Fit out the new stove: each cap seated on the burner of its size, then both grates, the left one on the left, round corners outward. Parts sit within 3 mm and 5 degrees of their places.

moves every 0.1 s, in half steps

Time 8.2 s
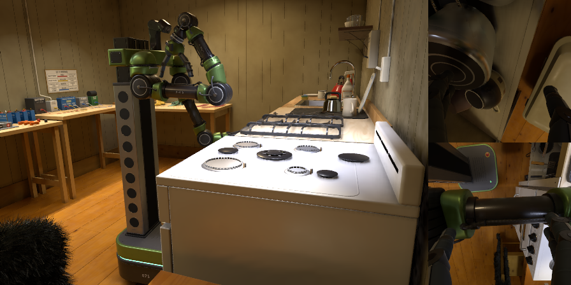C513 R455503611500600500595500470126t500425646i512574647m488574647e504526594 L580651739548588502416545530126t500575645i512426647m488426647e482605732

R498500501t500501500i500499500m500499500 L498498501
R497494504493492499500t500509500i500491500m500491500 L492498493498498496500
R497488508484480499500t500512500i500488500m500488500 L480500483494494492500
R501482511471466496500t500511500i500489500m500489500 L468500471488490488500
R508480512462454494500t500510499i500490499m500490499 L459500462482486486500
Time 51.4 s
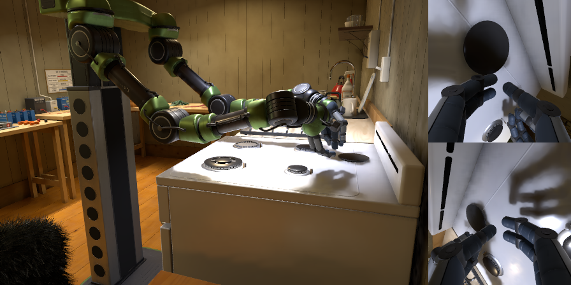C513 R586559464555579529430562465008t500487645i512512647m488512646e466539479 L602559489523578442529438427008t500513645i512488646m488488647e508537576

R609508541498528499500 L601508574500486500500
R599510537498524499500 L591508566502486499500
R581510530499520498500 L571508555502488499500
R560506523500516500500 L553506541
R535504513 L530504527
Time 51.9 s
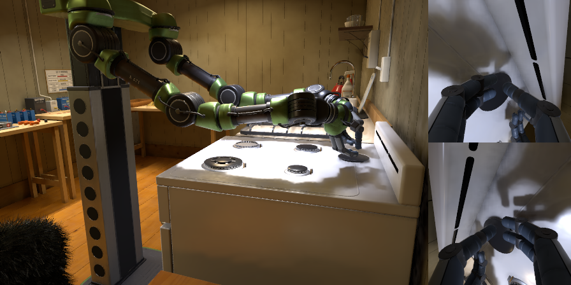C513 R605561470558579520425562475008t500487645i512512647m488512646e477528484 L619561501527579445535438429008t500513645i512488646m488488647e517527579

hold
R503498503 L504498507500498500500
hold
L496498501
hold
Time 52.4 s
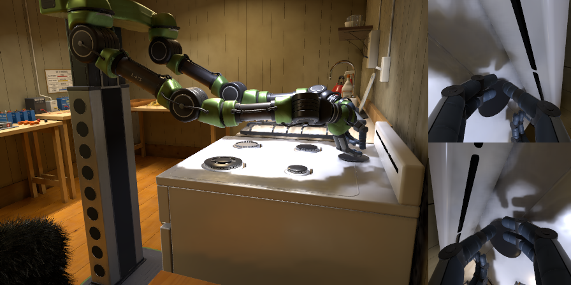C513 R607561471559579518424561477008t500487645i512512647m488512646e479525484 L621561503528579445536438430008t500513645i512488646m488488647e519525580

hold
hold
L494496500
R494498500 L493496498
hold
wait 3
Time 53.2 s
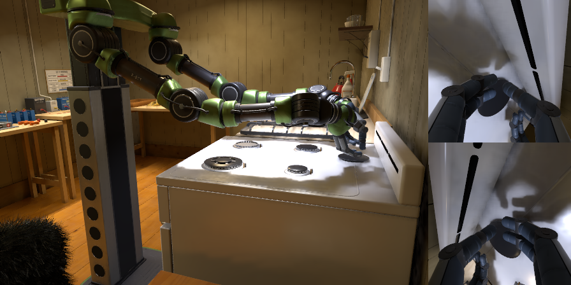C513 R607561470559579518424561477008t500487645i512512647m488512646e478525484 L621561503528579445536439430008t500513645i512488646m488488647e519525580

R495510504 L495512504
R493526504 L493526504
R493540506 L492540502
R495544505 L494544500
R499534511 L492536494
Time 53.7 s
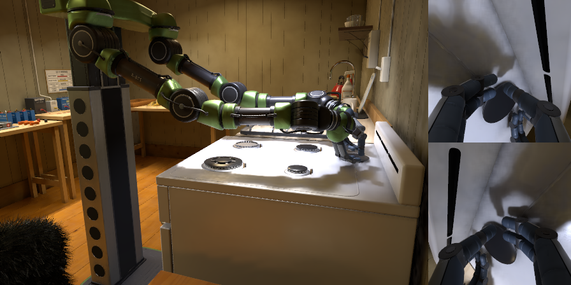C513 R607567471559579518424561477008t500487645i512512647m488512646e479525484 L621567503528579445536438430008t500513645i512488646m488488647e519525580

R502524514 L489524489
R501512520 L488512485
R502500522 L485500483
R501484518 L488486487
R498468515i500502501m500501501 L487468491
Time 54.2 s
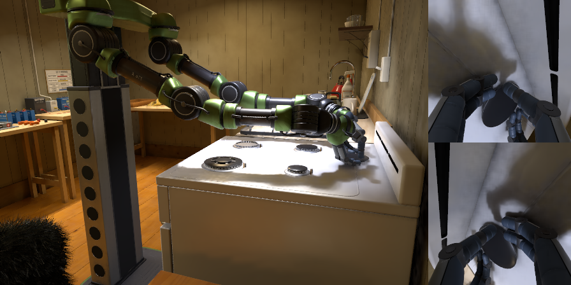C513 R608569473559579518424561477009t500487645i512512646m488514646e480524485 L620569501528579445536439430009t500513645i512488646m488486647e519524578

R492448517i500501500 L482448495
R481434522 L472434506
R456438535499498498500m500496499 L451438524
R429452553m500494498 L423452544498498501500m500506498
R403474570502496499500m500493498 L397472562498496501500m500507498
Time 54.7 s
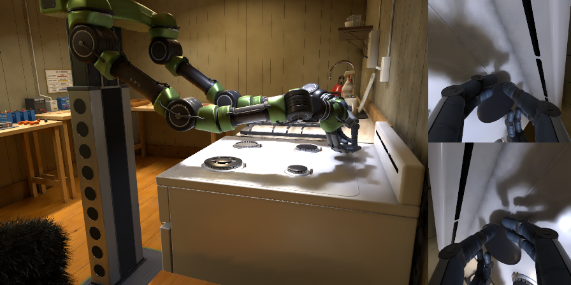C513 R602559478559579518425561476011t500487645i512512646m488517648e475533488 L613559504528579446536439430011t500513645i512488646m488483648e513534581

R387486581502496499500m500492497 L381486572m500508497
R378492585502496499500m500491497 L372494579498494501500m500508497
R377496588502496499500m500491497 L368496580m500509497
R375496588502496499500m500490497 L368498580m500509497
R375498588502494499500 L368498580499496502500m500509497
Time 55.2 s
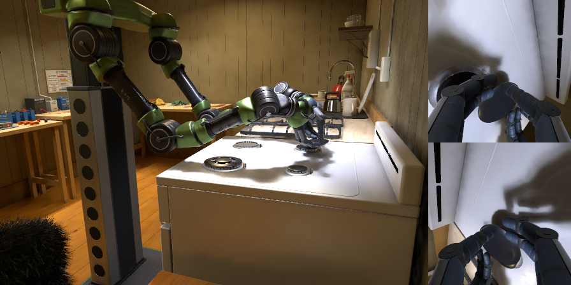C513 R580558493559579519426562474010t500487645i512512646m488515647e457553496 L591558520530579446538438431010t500513645i512488646m488485647e494555591

R376498590m500490497 L368498580499496502500m500510497
R376498590502494501500 L367498580499496502500
R377498590m500490497 L367498580499496502500m500510497
R376498590502494501500 L368498580499496502500m500510497
R377498590m500490497 L368498578499496502500m500510497
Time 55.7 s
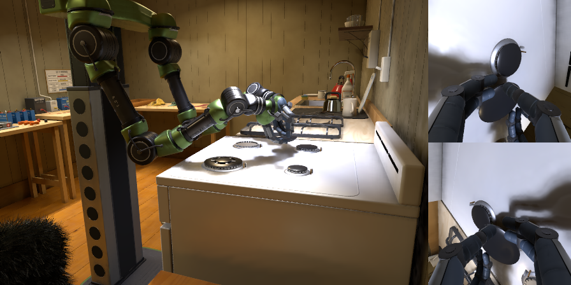C513 R558558508558579520426561471009t500487645i512512646m488514647e438564504 L567558536532579447540438432009t500513645i512488646m488486647e473567601

R376498590504494499500 L368498580499496502500
R377498590 L368498578498496501500m500510497
R377498588504496499500m500489496 L370498577498496501500
R386500583502496501500 L378500571498496501500
R398504574502496501500 L391506563499496502500m500510496
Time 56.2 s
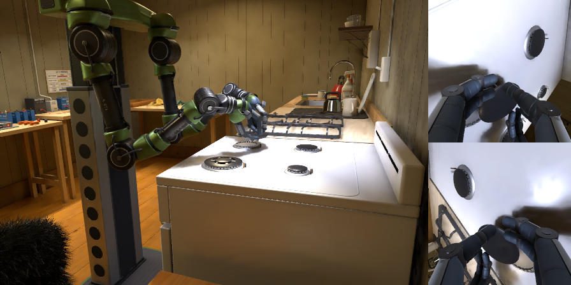C513 R535559523557579522427561470009t500487645i512512646m488513647e418570509 L544558551534579448541438433009t500513645i512488646m488487647e450572610

R426518556 L419518545
R452528538 L447528525m500511496
R477526521 L472526510m500510497
R489518513
hold
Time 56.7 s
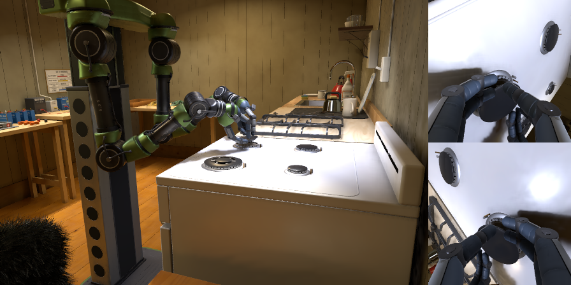C513 R528563528557579523427561469009t500487645i512512646m488513647e408572510 L536562556534579449542439433008t500513645i512488646m488487647e437572613

Rm500489496
hold
hold
R501508504 L495510491
R502518501 L497520488
R502524499 L497526488
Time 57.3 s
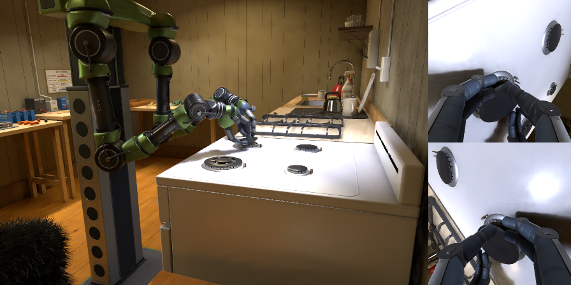C513 R528565528557579523427561469009t500487645i512512646m488513647e407572510 L536564556533579449542439433008t500513645i512488646m488487647e436571613

R501524502 L497526488
R503516503 L499518490
R507510504m500490497 L502510491
R507506509 L500506494
R506506513m500493499 L499504496
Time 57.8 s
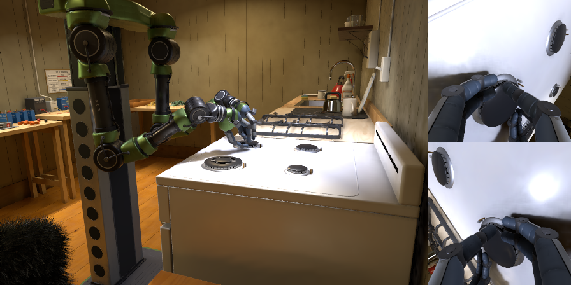C513 R528567528557579523427561469007t500487645i512512646m488509645e406572510 L537567556533579449542439433008t500513645i512488646m488488647e435571613

R500504515502500499500m500495499 L493502498
R495504514m500496499 L489502497
R491502511m500495499 L486500494
R489500507 L485500490
R490500503m500495499 L486500485m500508497
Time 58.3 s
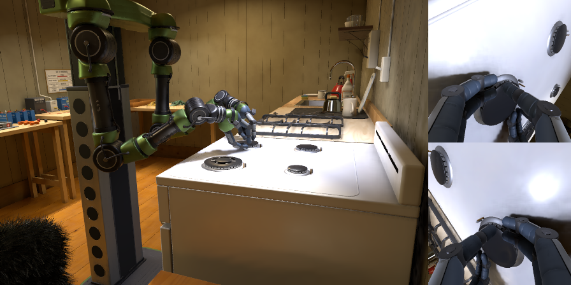C513 R528568528557579523427561469007t500487645i512512646m488510646e406572510 L537567556534579449542439433008t500513645i512488646m488489646e434571614

R494498500 L489500482498500501500
R498498499m500497499 L493500481m500507497
R502498499 L495500481
R505498503m500498499 L498500484m500507498
R505500505 L499500488
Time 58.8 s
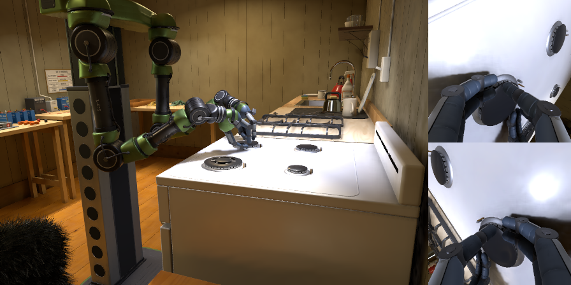C513 R528567528557579523427561469008t500487645i512512646m488511646e406572510 L537567556534579449542439433008t500513645i512488646m488488646e435571614

R502500506m500498499 L495502491
R497500505 L492502494m500508498
R493500496m500497500 L494502502
R490496486m500498500 L497498511
R488482480 L500482515
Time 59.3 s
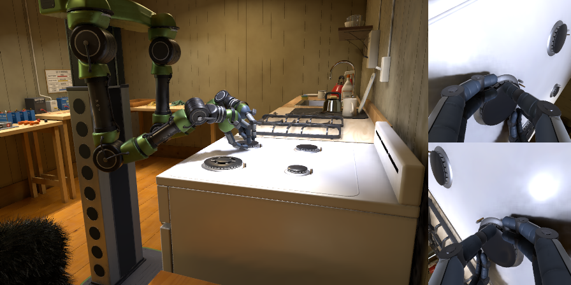C513 R528567527556579524427561469007t500487645i512512646m488510646e406572510 L537567557533579448542439433006t500513645i512488646m488491646e435571613

R490460480 L500462515
R492438488m500501500 L501438510m500502499
R496424495m500502500 L500424506m500499500
R498426499 L499426504m500495501
R498436499 L499436502m500494502
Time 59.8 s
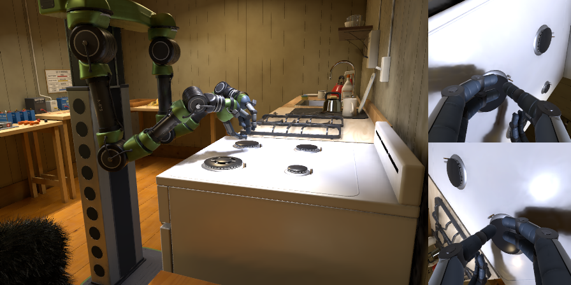C513 R527556525557579524427562469008t500487645i512512646m488512646e410571509 L537556558533579448543438434006t500513645i512488646m488492645e440572612

R498456499 L498456501m500495502
hold
hold
Lm500499500
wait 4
R500500500 L500500500
hold
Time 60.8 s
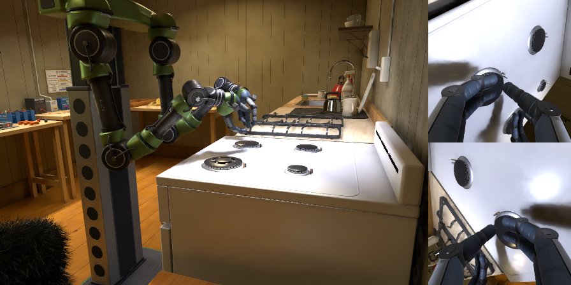C513 R527552525557579524427561469008t500487645i512512646m488512646e414571509 L537552558533579448543438434008t500513645i512488646m488488647e444572611

hold
hold
hold
B500496500
B501484500
B503467500
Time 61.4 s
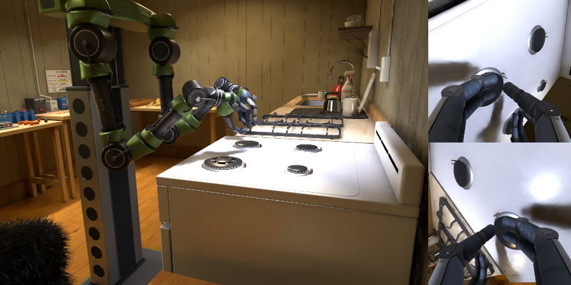C513 R527552524557579523427561469008t500487645i512512646m488512646e413571507 L537552557533579448543438434008t500513645i512488646m488488647e444572609

L495498491 B504454500
R494500485 B504450499
B503456499
B502469500
hold
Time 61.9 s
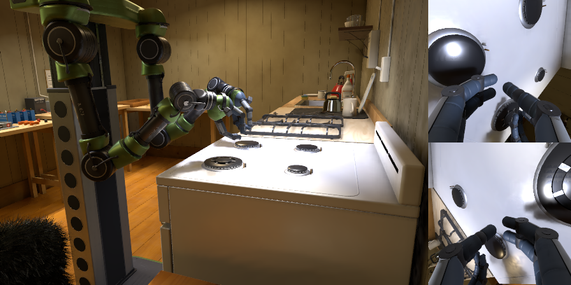C513 R519552500557579524427562470008t500487645i512512646m488512646e406571486 L529552533533579449542439433008t500513645i512488646m488488647e437572589

hold
hold
hold
hold
hold
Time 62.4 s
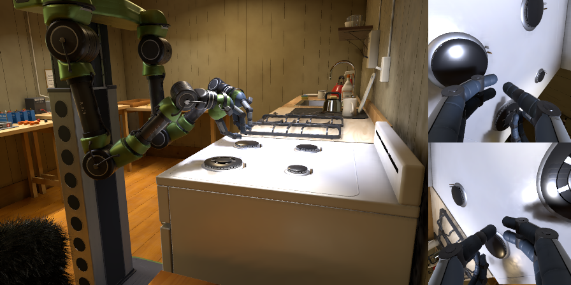C513 R520552503557579523427561469008t500487645i512512646m488512646e406571487 L530552536533579448543438434008t500513645i512488646m488488647e437572589

hold
hold
hold
hold
hold
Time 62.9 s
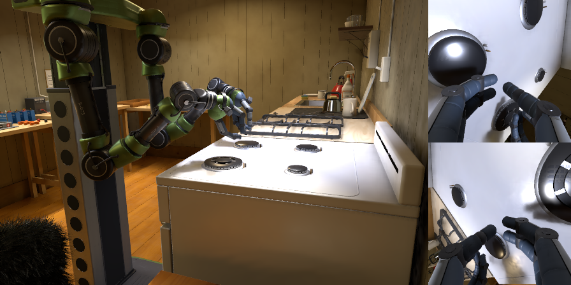C513 R520552502557579524427561469008t500487645i512512646m488512646e406571486 L530552535533579448543438434008t500513645i512488646m488488647e437572588

hold
R492496486498502501500 L508496512504500501500t500501500i500499500m500499500
R484492471499504502500 L520494528507502504500t500503500i500497500m500497500
R471486446495506505500 L542490553515502508500
R461482426494508508500 L558488573522504511500t500504500i500496500m500496500
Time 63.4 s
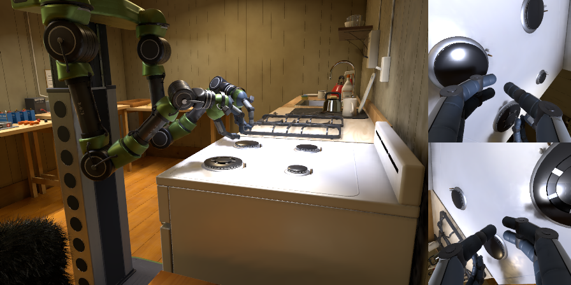C513 R518552499556580522426560470008t500487645i512512646m488512646e406571486 L532552538532581450543441432012t500515645i512486646m488486647e441572588

R451476404492510510500 L576486593528504513500
R445472391493512512500 L586486607531506516500t500504500i500496500m500496500
R440470382491514513500 L590486614535506515500
R439470378491514513500 L593488618536506517500t500504500i500496500m500496500
R437470378492514515500 L593490620537506515500
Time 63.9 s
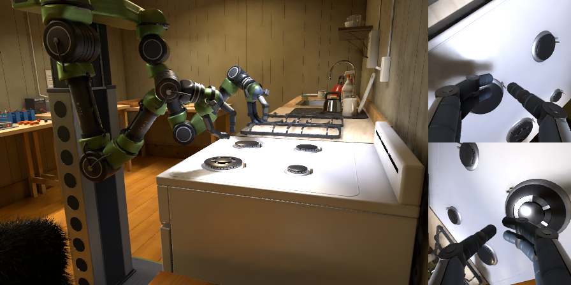C513 R508547478552584514420554473008t500487645i512512646m488512646e407571483 L548550558522592466545460420022t500520645i512481646m488481647e467567589

R437470376492514515500 L593494620537506515500t500504500i500496500m500496500
R437470376492514515500 L593498620537506515500
R437470376492514515500 L593500620537506515500t500504500i500496500m500496500
R437470376492514515500 L593504618537506515500i500496500
R439470376492512515500 L593506618537508513500t500504500i500496500m500496500
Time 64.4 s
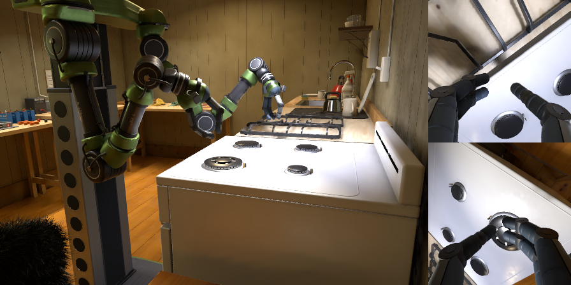C513 R496542455545589506413545478008t500487645i512512646m488512646e413569475 L566550581511599488545485412032t500526645i512476647m488476647e488556595

R439470376492512515500 L593510618539508512500i500497500
R439470378492512515500 L590514616539508512500t500504500i500496500m500496500
R441472384492512515500 L586516609536508511500
R445474393494512514500 L580516600534506509500i500497500m500497500
R453478413495510512500 L565514584527506507500
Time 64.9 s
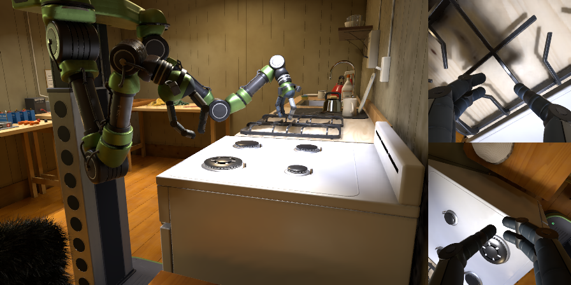C513 R485537432536593498408536483008t500487645i512512646m488512646e418565462 L584553603502599511540509409041t500530645i512471647m488472647e503543600

R465482433496508509500 L549512563522504504500
R476490459 L530508540
R486494479
hold
hold
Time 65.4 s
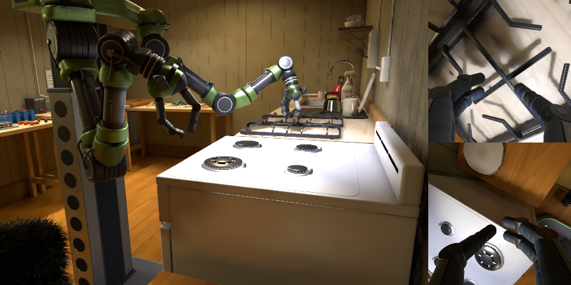C513 R481534424533594496406532486008t500487645i512512646m488512646e419563456 L590555612500598521538519410043t500530645i512470647m488471647e508537602

hold
hold
L498514499
L499532498
L499552498
L500562500
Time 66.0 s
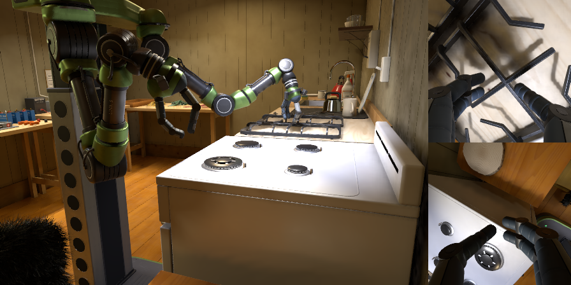C513 R481534424532595496406532486008t500487645i512512646m488512646e419563456 L590559612501598521538519410043t500530645i512470647m488470647e507539602

L498564501
L498558501
L498540501
hold
hold
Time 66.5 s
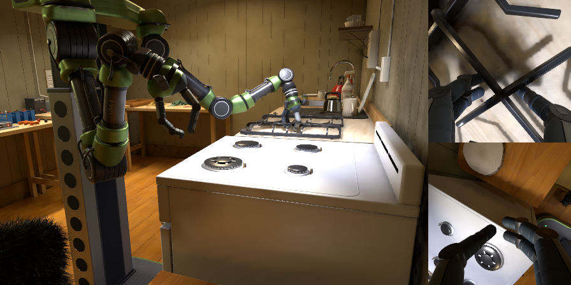C513 R481534424532595496406532486008t500487645i512512646m488512646e419563456 L591569612501598521538519410042t500530645i512470647m488470647e504542601

Lt500496500i500504500m500504500
Lt500496500i500505500m500505500
Lt500496500i500505500m500505500
Lt500496500i500505500m500505500
Lt500496500i500505500m500505500
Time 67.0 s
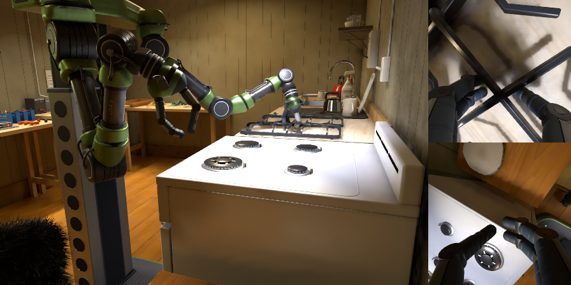C513 R481534424532595496406532486008t500487645i512512646m488512646e419563456 L591569611501598521538519410033t500526645i512476647m488476647e504542601

Lt500496500i500505500m500505500
Lt500496500i500505500m500505500
Lt500496500i500505500m500505500
Lt500496501i500505500m500505500
Lt500496501i500505500m500505500
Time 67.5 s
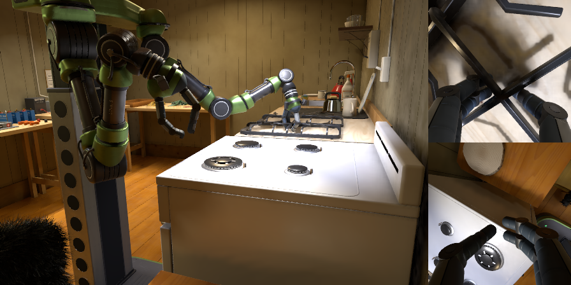C513 R481534424532595496406532486008t500487645i512512646m488512646e419563456 L590569612501598521538519410020t500520645i512483647m488483647e504542601

Lt500496500i500505500m500505500
Lt500495500i500505500m500505500
Lt500494500i500501500m500505500
L498498499t500495500i500499500m500505500
Lt500495500m500506500
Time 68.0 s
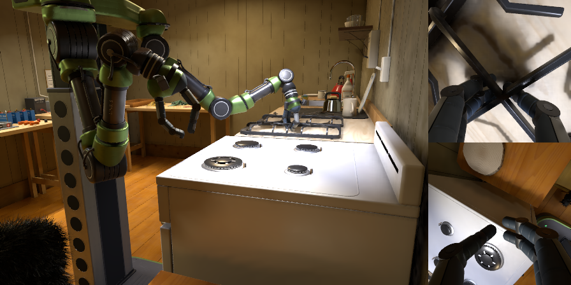C513 R481534424532595496406532486008t500487645i512512646m488512646e419563456 L590569612501598521538519410007t500513646i512486647m488490647e504542601

Lt500494500m500506500
Lt500495498i500505498m500505498
Lt500485492i500514495m500514493
Lt500475484i500522490m500522487
Lt500474482i500522489m500524486
Lt500476485i500518491m500522488
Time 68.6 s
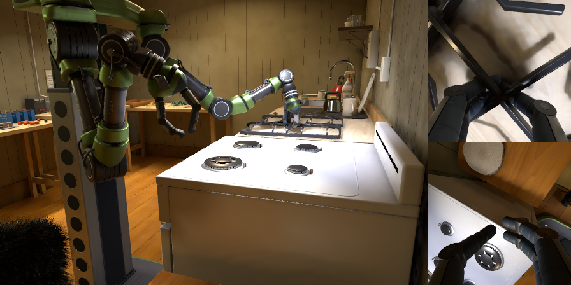C513 R481534424532595496406531486008t500487645i512512646m488512646e419563456 L590570612500598521538519409000t500505642i512493644m488495644e504542601

Lt500478487i500515493m500520490
Lt500479488
L498490501499500498500
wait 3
L498476499
L498458499
L498432501498498499500
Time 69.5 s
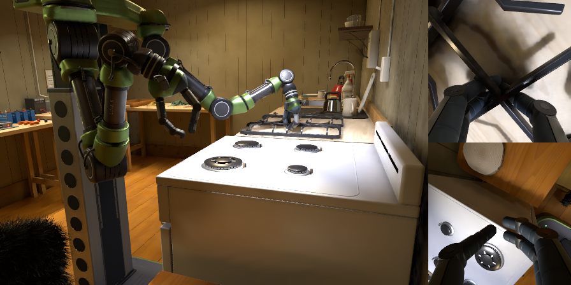C513 R481534424532595496406531486008t500487645i512512646m488512646e419563456 L591570612500598521537519409000t500505642i512493644m488496644e504542601

L497406497497498497500t500478486i500517491
L489392476495500495500
L480382450495500495500
R493500496 L472406414
L465434387
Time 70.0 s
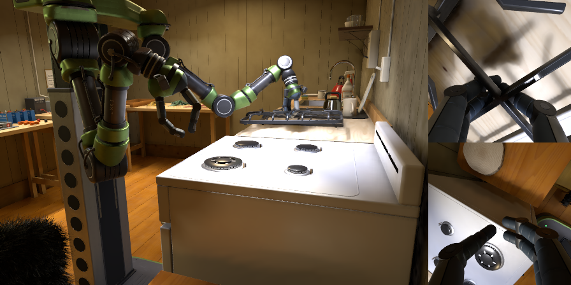C513 R481534424532595496406531486008t500487645i512512646m488512646e419563455 L589553605502598519538516409000t500505642i512494643m488496644e507539600

L459462366
L454478355
L451480352
L446484351
L444482351
